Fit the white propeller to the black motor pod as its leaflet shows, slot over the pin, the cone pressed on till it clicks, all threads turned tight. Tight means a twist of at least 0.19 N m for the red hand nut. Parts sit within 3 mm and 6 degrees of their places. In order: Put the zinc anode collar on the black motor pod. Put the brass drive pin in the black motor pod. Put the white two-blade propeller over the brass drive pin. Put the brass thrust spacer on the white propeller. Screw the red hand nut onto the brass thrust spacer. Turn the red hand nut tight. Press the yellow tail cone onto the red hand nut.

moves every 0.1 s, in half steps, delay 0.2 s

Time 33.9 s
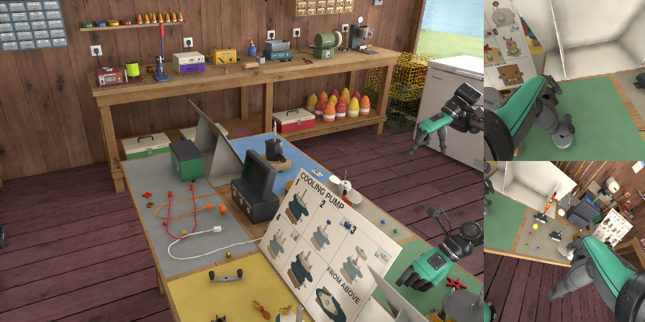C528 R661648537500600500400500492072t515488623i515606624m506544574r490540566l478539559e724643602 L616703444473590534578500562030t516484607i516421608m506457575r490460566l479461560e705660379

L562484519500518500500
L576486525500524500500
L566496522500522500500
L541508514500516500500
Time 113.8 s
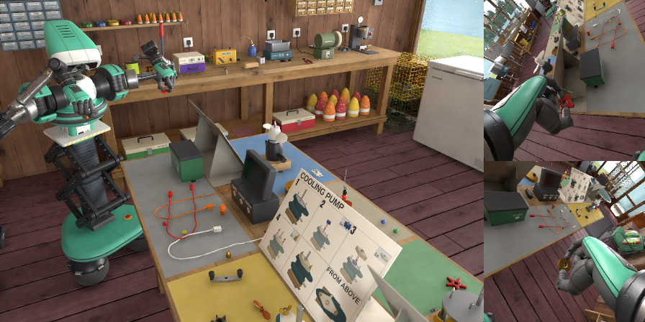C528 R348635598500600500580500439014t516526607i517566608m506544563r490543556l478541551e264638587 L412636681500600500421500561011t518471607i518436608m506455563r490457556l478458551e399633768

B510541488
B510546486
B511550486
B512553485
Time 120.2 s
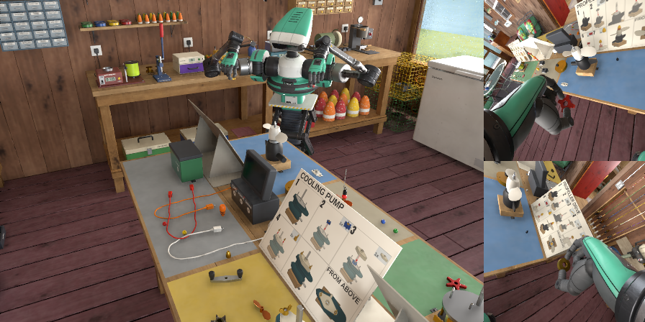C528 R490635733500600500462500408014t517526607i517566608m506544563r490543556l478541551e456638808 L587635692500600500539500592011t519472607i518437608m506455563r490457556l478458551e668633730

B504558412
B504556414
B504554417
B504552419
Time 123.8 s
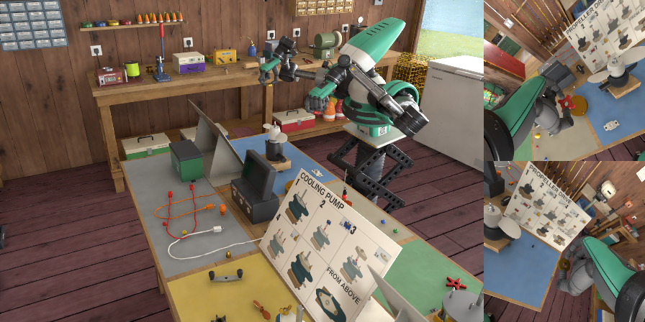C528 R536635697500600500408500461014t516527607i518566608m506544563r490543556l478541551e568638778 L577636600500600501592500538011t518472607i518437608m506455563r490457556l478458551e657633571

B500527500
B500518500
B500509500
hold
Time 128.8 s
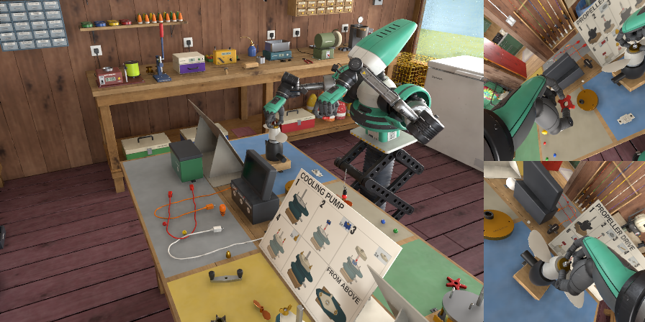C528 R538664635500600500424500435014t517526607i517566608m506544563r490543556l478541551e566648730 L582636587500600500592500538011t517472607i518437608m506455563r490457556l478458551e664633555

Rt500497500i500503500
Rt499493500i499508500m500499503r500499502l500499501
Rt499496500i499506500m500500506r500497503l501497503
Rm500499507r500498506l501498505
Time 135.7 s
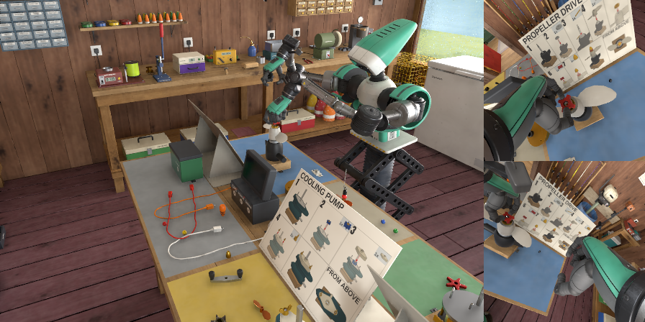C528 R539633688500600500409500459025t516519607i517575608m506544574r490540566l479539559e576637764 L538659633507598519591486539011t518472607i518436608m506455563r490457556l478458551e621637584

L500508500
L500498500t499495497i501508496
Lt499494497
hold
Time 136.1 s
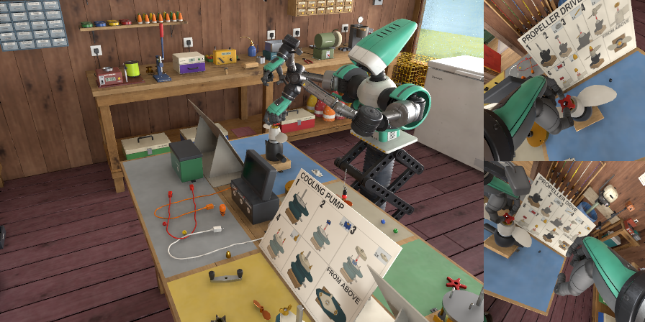C528 R539632688500600500409500459025t516519607i517575608m506544574r490540566l479539559e576637764 L538659633507598519591486539011t518472607i518436608m506455563r490457556l478458551e621638584

hold
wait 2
L500500500500516500500t499495497
L500500500500532500500
L498500500500548500500
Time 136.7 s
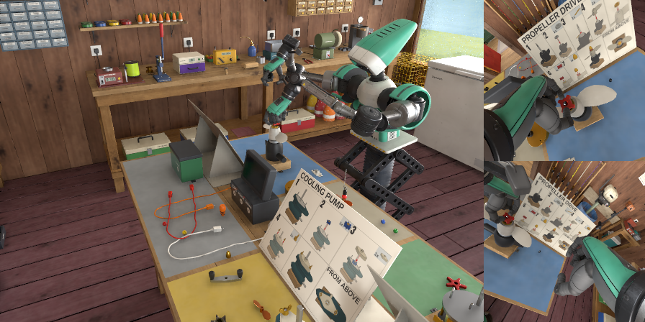C528 R539633688500600500409500459025t516519607i517575608m506544574r490540566l479539559e576637764 L538659633507598519591486539011t518472607i518437608m506455563r490457556l478458551e621638584

L498500500500556500500
L498500500500554500500
L498500500500542500500t499493497i502509496
L500500500500524500500t499492496i502510495
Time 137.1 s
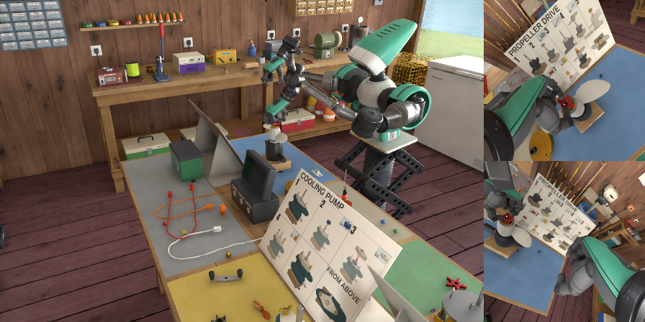C528 R539633688500600500409500459025t516519607i517575608m506544574r490540566l479539559e576637764 L538659633513598516598486511011t518472607i518436608m506455563r490457556l478458551e622640583

L500500500502510500500
Lt498495497i501507496
hold
hold
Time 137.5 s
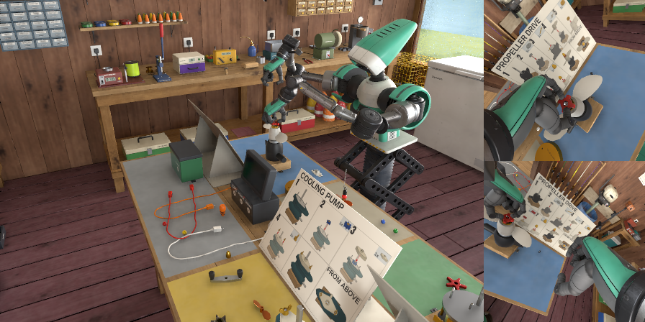C528 R539633688500600500409500459025t516519607i517575608m506544574r490540566l479539559e576637764 L538660633516598513599485491011t518472607i518437608m506455563r490457556l478458551e622641584

Lt498496499i501506500
Lt500502507i499497509m500501502
Lt498516515i497478517m500501505r500502502l500500501
L502502500t496529516i496465514m500501508r500503504
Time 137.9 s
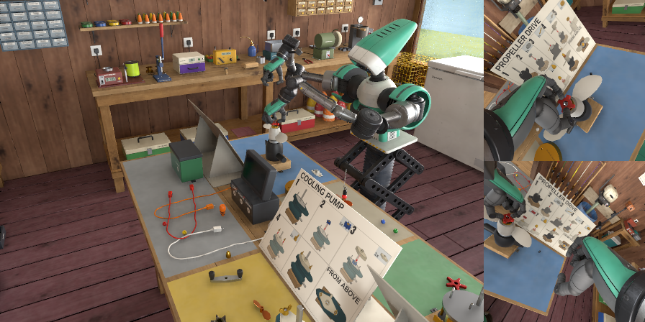C528 R539633688500600500409500459025t516519607i517575608m506544574r490540566l479539559e576637764 L538659633516598514598485491011t518472608i518437609m506455563r490457556l478458551e622641584

Lt498534508i500469505m500501509r500501506l500501504
Lt500522501i501484499m500500506r500501505l501502505
Lt500511499i501492498m500500503
Lt500505499r500500502l500500502
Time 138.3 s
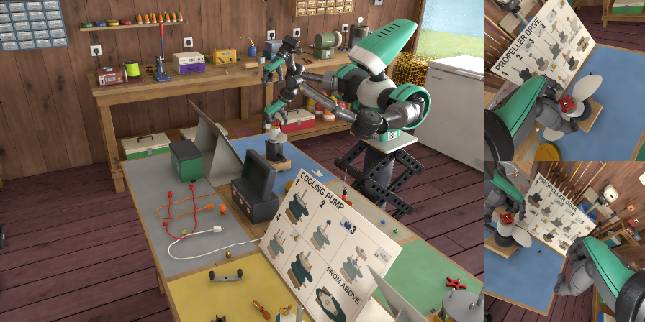C528 R539633688500600500409500459025t516519607i517575608m506544574r490540566l479539559e576637764 L538660633516598514598485491061t515504625i515400625m506457572r490459561l478459554e622641584

Li500497499r500500502l500500502
Lr500500502
L500498500498500502500t500498501i500506502r500500502l501501502
L506496501495500506500t500493501i500513502
L514492503489502513500t500488501i500515501r500500501
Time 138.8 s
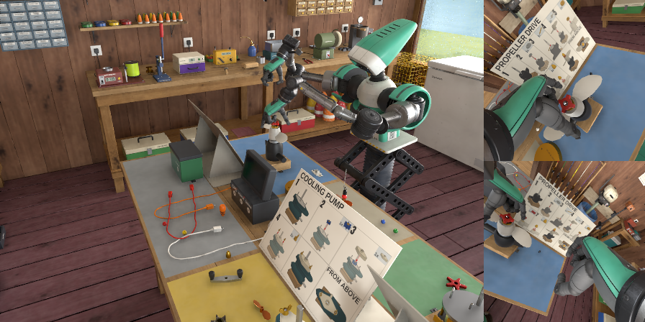C528 R539632688500600500409500459025t516519607i517575608m506544574r490540566l479539559e576637764 L538660633516598514598485491072t515512623i515395624m506456574r490460564l478460558e622641584

L520490502483502518500t500487501i500506500
L520488502484502519500i500503499
L518490502487500515500i500501500e516490481
L516492501491500509500t500505499i500502500
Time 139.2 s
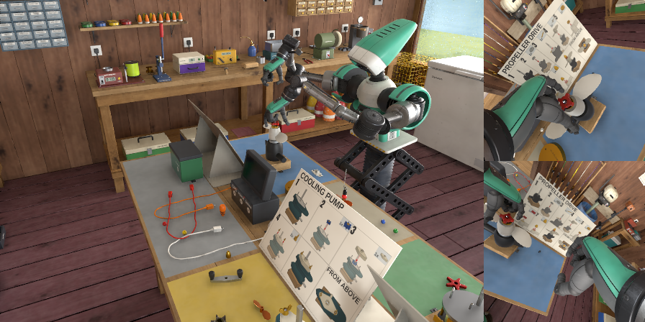C528 R539633688500600500409500459025t516519607i517575608m506544574r490540566l479539559e576637764 L540658633508599507599492491053t515501626i515409626m506456574r490460566l479461559e624641581

L512494501t499498500i500508500m500500499r500500499
L510496501t500498499i500501500m500500501r500500501
Lt500499499i500498500m500500501r500500501
L504498500t500500499
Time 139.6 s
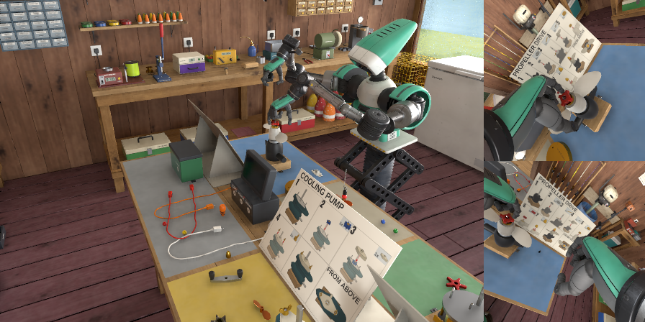C528 R539632688500600500409500459025t516519607i517575608m506544574r490540566l479539559e576637764 L542657633500600500600500491049t515499625i515413625m506456574r490460566l479461559e626639578

hold
Lr500500499
hold
hold
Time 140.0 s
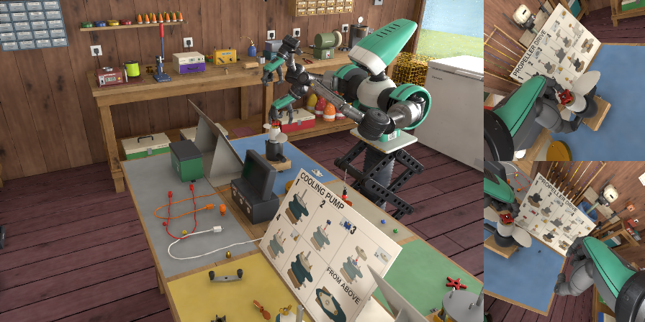C528 R539633688500600500409500459025t516519607i517575608m506544574r490540566l479539559e576637764 L543657633501600500600499491048t515496624i515411625m506456575r490460567l479461559e626639578

L505500506
L509500513
L514500519
L520500520
L528500518
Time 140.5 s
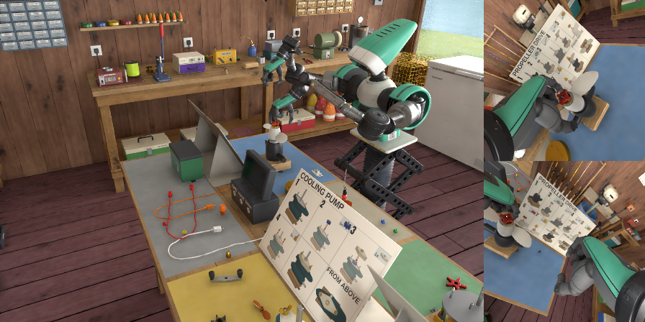C528 R539633688500600500409500459025t516519607i517575608m506544574r490540566l479539559e576637764 L544657634501600500600499491048t515496624i515409625m506456575r490460566l479461559e626639578

L535500511i501505501
L536498497i501507501
L535498483i500509501
L523500470500500500500i500509501
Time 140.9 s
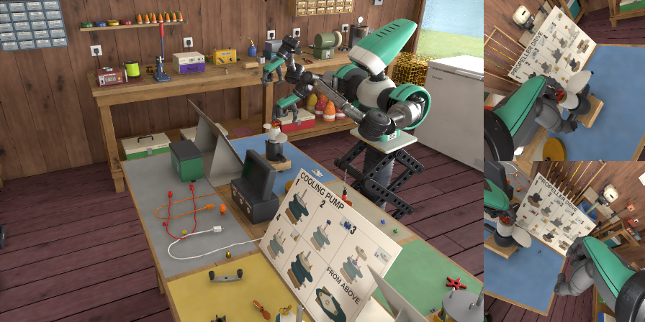C528 R539633688500600500409500459025t516519607i517575608m506544574r490540566l479539559e576637764 L548657637500600500600500491050t515496624i515405625m506456575r490460566l479461559e627640577

L511500463i499507500
L495500462i498505500
L483500465
L472500476i498498500
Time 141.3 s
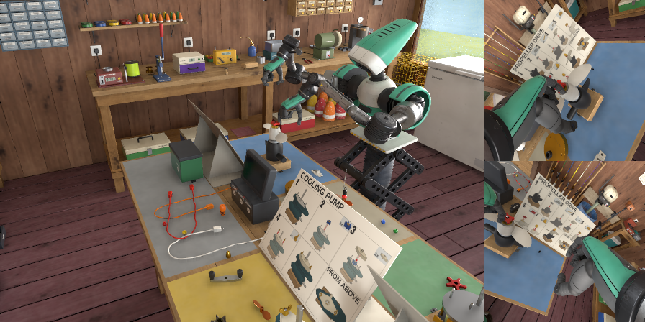C528 R539632688500600500409500459025t516519607i517575608m506544574r490540566l479539559e576637764 L553657633500600500599500490046t515496624i517414626m506456575r490460566l479461559e631641573

L467500489i499495499
L466500505i499493499
L470500519i499492499
L479500530i500491500
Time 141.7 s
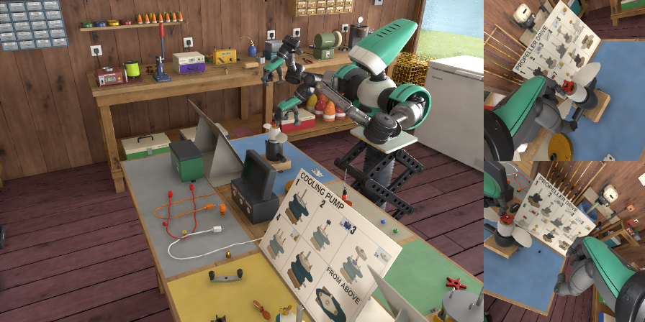C528 R539632688500600500409500459025t516519607i517575608m506544574r490540566l479539559e576637764 L548657628501600500600499491044t515496624i515418625m506456575r490460566l479461559e631641573

L489500537i501492500
L505500538i502494500e491492511
L519500534
L530498523i502500500
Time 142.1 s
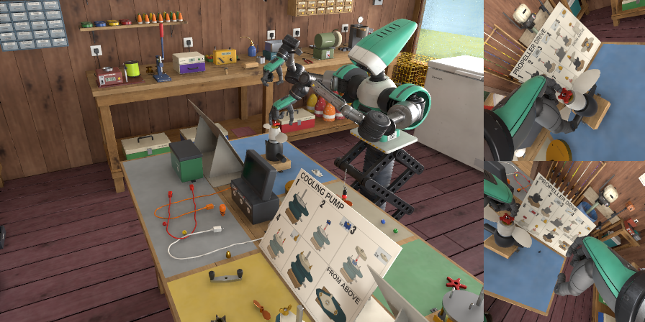C528 R539633688500600500409500459025t516519607i517575608m506544574r490540566l479539559e576637763 L544657633501600500600499491049t515496624i513408625m506456575r490460566l479461559e627640577

L535500511i502503501
L536498495i502506501
L533498483i501508501
L521500470i500510501
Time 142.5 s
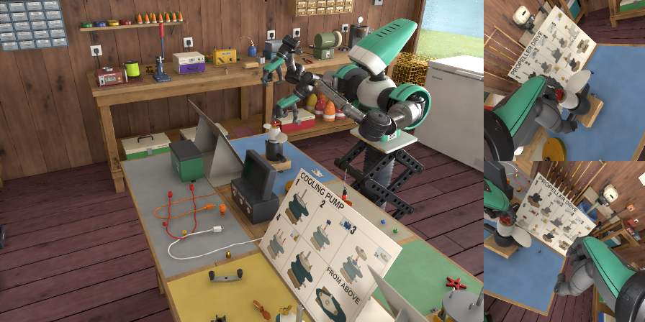C528 R539633688500600500409500459025t516519607i517575608m506544574r490540566l479539559e576637764 L549657637500600500600500491052t515496624i515402624m506456575r490460566l479461559e627640577

L511500463i499509501
L495500460i498507501
L481500464
L470502475i498500500
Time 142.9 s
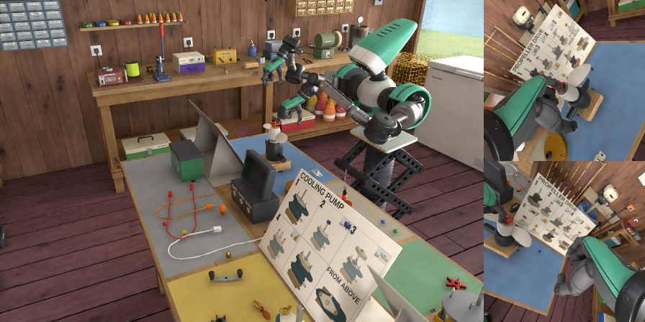C528 R539632689500600500409500459025t516519607i517575608m506544574r490540566l479539559e576637764 L553657632500600500599500490046t515496624i518413626m506456575r490460566l479461559e631641573

L465502489i497497499
L466500507i497494499
L470500519i498492499
L479500530i499491499
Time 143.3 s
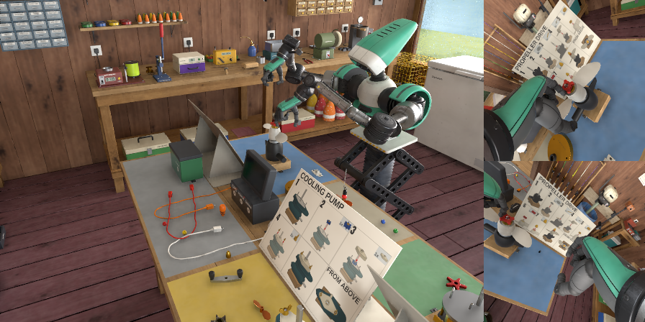C528 R539632688500600500409500459025t516519607i517575608m506544574r490540566l479539559e576637764 L549657628500600500600500490044t515496624i516419626m506456575r490460566l479461559e631641573

L491500537i500491499
L507500540i501494500
L521500534i502497500e498494502
L532500523i503500501
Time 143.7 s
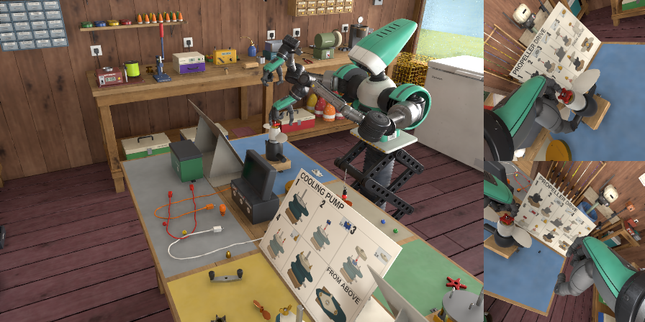C528 R539633688500600500409500459025t516519607i517575608m506544574r490540566l479539559e576637764 L544658633501600500600499491048t515496624i512409624m506456575r490460566l479461559e627640577

L537498509i504503501
L536498495i503506501
L530498481i501509501
L521498470i499510501
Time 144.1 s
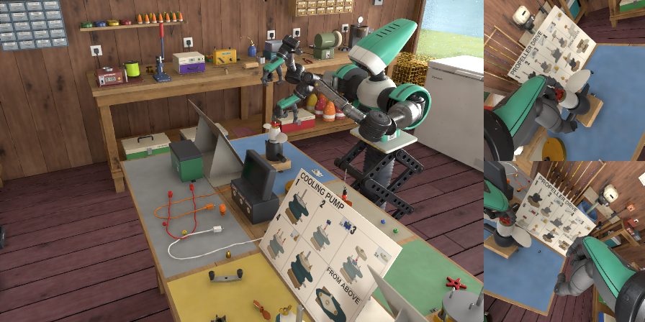C528 R539633688500600500409500459025t516519607i517575608m506544574r490540566l479539559e576637764 L549658637500600500600500491052t515496624i515402624m506456575r490460566l479461559e628640577

L509500463i499509501
L493500460
L479500466i498503500
L470500477i498499500
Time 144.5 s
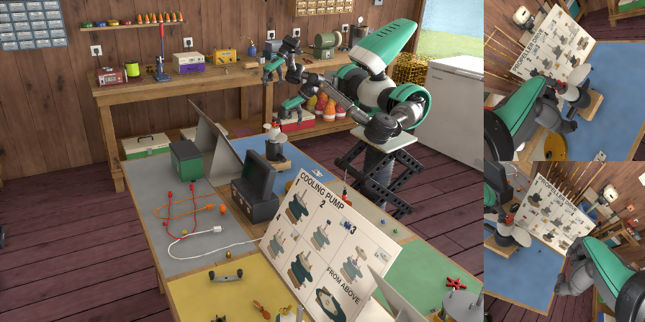C528 R539632689500600500409500459025t516519607i517575608m506544574r490540566l479539559e576637764 L553657632500600500599500490046t515496624i518414626m506456575r490460566l479461559e632641573

L465500491i497496499
L466500507i497494499
L470500521i498492499
L481500530i499491500
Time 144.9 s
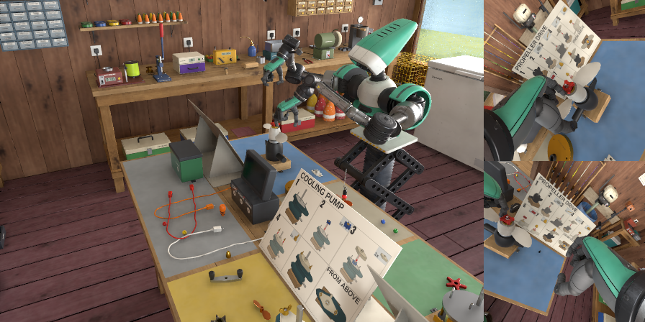C528 R539632688500600500409500459025t516519607i517575608m506544574r490540566l479539559e576637764 L548657628501600500600499491044t515496624i515418626m506456575r490460566l479461559e631641573

L493500537i501492500
L509500539
L521500534i502498500
L532498523i503500500e505494494
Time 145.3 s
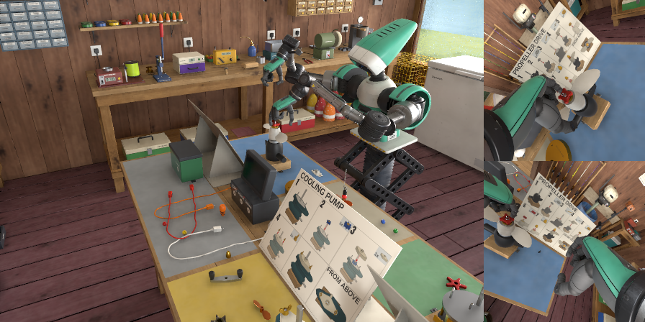C528 R539633688500600500409500459025t516519607i517575608m506544574r490540566l479539559e576637764 L544658632501600500600499491048t515496624i512409625m506456575r490460566l479461559e627640577

L537498511i503503500
L536498495i502506501
L530500479i501508501
L519500468i500509501
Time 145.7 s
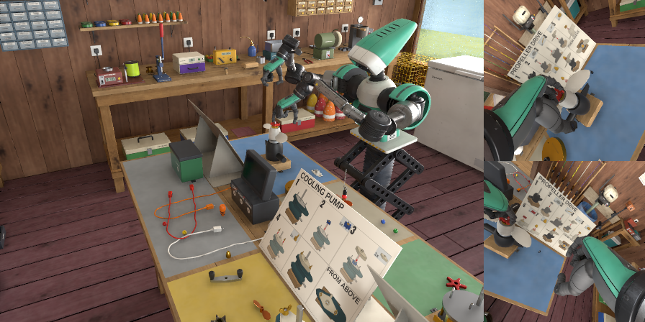C528 R539633688500600500409500459025t516519607i517575608m506544574r490540566l479539559e576637764 L549658637500600500600500491051t515496624i515403624m506456575r490460566l479461559e627640577

L507500461i499508501
L492500459
L479500464
L468500477i498499500
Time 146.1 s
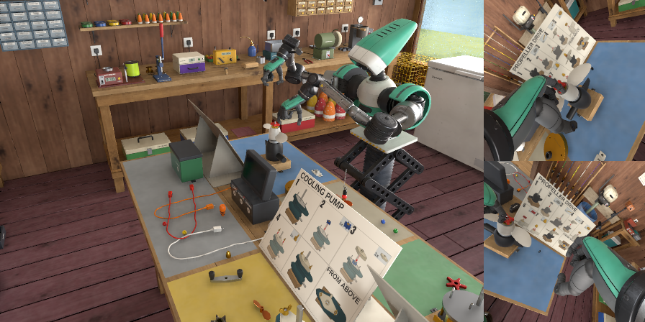C528 R539632689500600500409500459025t516519607i517575608m506544574r490540566l479539559e576637764 L553657632500600500599500490046t515496624i518414626m506456575r490460566l479461559e632641573

L465500493i497497499
L468502505i497495499
L475502510i498492499
L487500509i499491500
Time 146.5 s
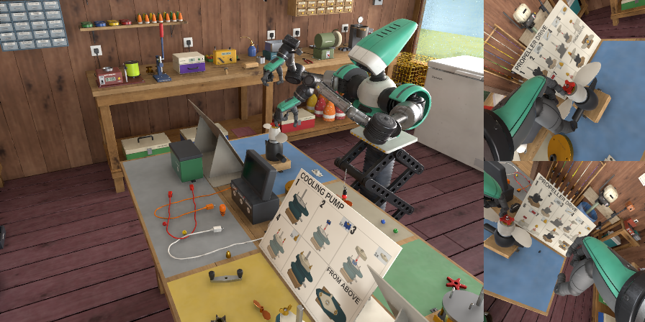C528 R539632688500600500409500459025t516519607i517575608m506544574r490540566l479539559e576637764 L547658628501600500600499490044t515496624i515418626m506456575r490460566l479461559e631641573

Li500492500
Li501494500
L500500502
Li502496499
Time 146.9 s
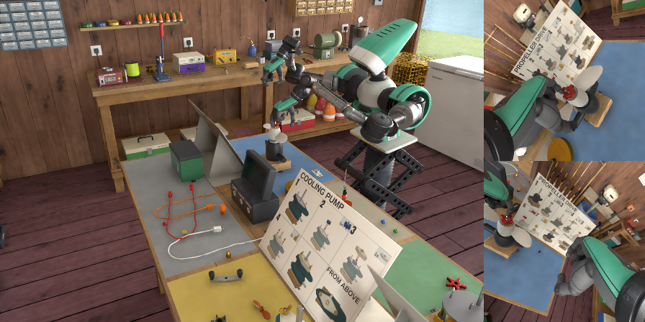C528 R539633688500600500409500459025t516519607i517575608m506544574r490540566l479539559e576637764 L545658629500600500600500491047t515496624i513411626m506456575r490460566l479461559e629641575

hold
L497500506
L495500510
L495498512i501498500
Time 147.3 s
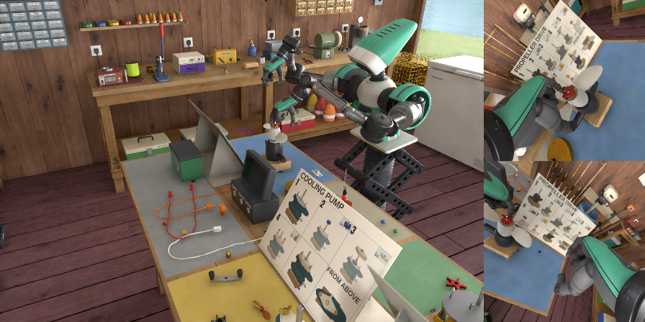C528 R539632688500600500409500459025t516519607i517575608m506544574r490540566l479539559e576637764 L545658629500600500600500491048t515496624i514410625m506456575r490460566l479461559e629641575

L497498512
L497500514
L500500518i502498501
L500498520i503498501
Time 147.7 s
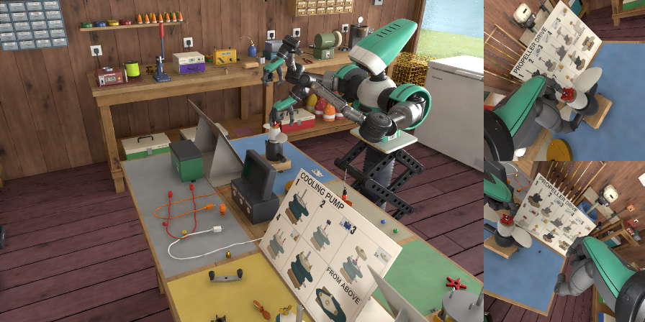C528 R539632688500600500409500459025t516519607i517575608m506544574r490540566l479539559e576637764 L544658630500600500600500491048t515496624i514410625m506456575r490460566l479461559e628641577

L502498522
L504500522i505499500
L506500524i506499500
L506500526
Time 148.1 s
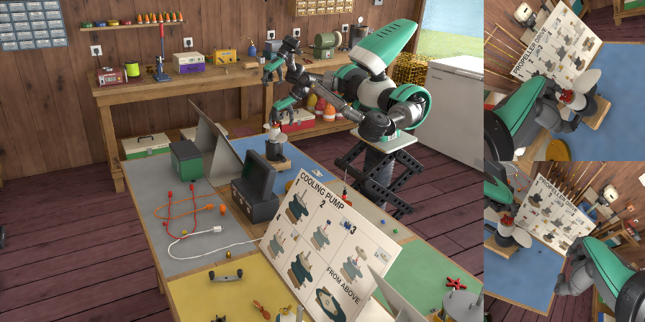C528 R539632688500600500409500459025t516519607i517575608m506544574r490540566l479539559e576637764 L544658632500600500600500493048t515496624i512410625m506456575r490460566l479461559e627640577

L509498529i507501501
L511498529
L515498531i508504501
L517498531i509506501
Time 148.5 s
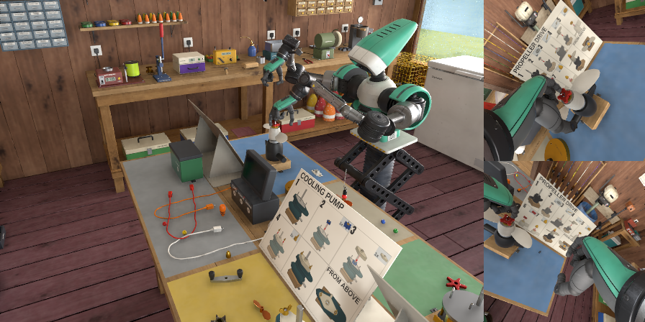C528 R539633687500600500409501459025t516519607i517575608m506544574r490540566l479539559e576637763 L544658633500600500600500494049t515496624i512407625m506456575r490460566l479461559e626640578

L501498506500500500500i509508502
Li510511502
Li509512502
Li506510501
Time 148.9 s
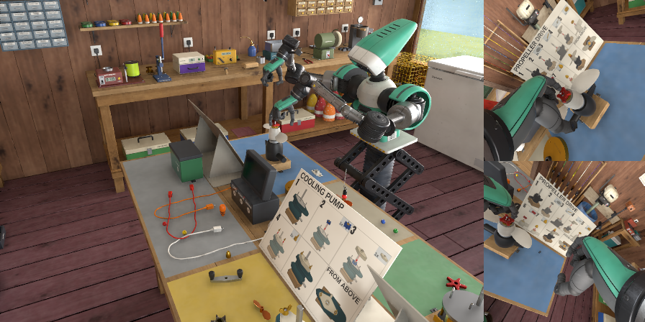C528 R539633688500600500409501459025t516519607i517575608m506544574r490540566l479539559e576637764 L545658633500600500600500497050t515496624i515406625m506456575r490460566l479461559e627641578

Li506510501
Li505510501
Li504511501
L508498517
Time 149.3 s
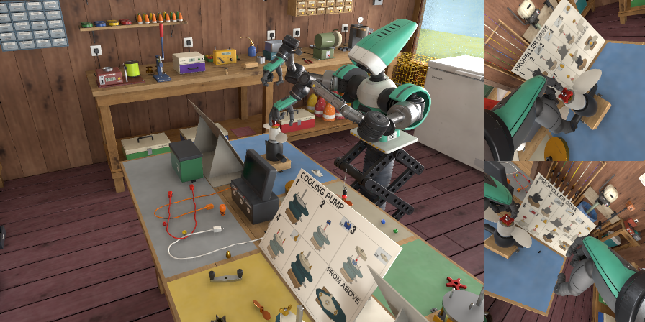C528 R539633688500600500409501459025t516519607i517575608m506544574r490540566l479539559e576637764 L544658632500600499600500497049t515496624i517408625m506456575r490460566l479461559e627640578

L506498520i504511501
L506498520i504512501
L506498522
Li504512501
hold
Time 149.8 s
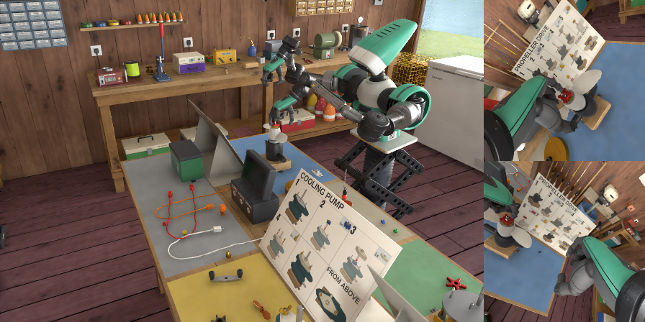C528 R539633688500600500409501459025t516519607i517575608m506544574r490540566l479539559e576637764 L544658633500600499600500497048t515496624i516409625m506456575r490460566l479461559e626640578

hold
L499486506t500494501i502509501
L493472491500506500500t500489500i501512500
L502450472500502500500t500488500i501512500
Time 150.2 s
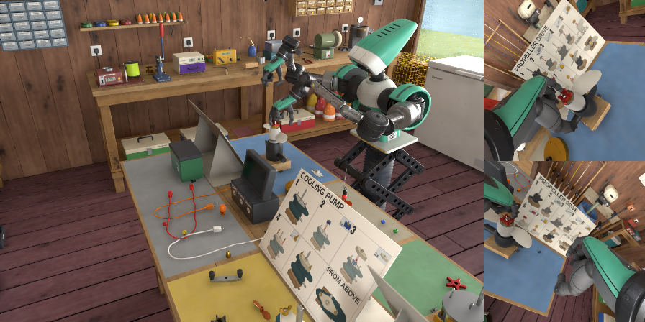C528 R539633688500600500409501459025t516519607i517575608m506544574r490540566l479539559e576637764 L544658633500600499600500497048t515496624i514410625m506456575r490460566l479461559e626640578

L518438452500494502500t500500499i501500500
L538452424502484502500t500493500i500505500m500500499r500500499
L552478405504478502500t500501500i500503500m500500499r500500501
L557494395504474502500t500497501i499505500m501500500e571506438
